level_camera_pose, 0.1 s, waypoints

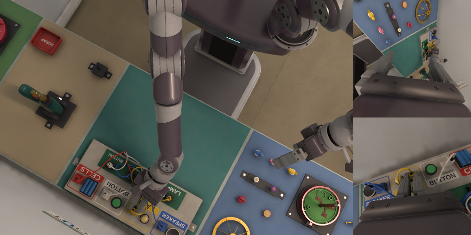R -115 1326 7, -47 67 -58, -77 0 63, 12. L 304 1125 140, -53 82 -22, -68 -57 -46, 94. Base. Camera 1385, 1 98 21, 100 -1 0
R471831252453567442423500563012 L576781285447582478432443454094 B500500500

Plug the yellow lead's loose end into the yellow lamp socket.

R471835253455570444422500563000 L576782284447582478431443455094 B499500500
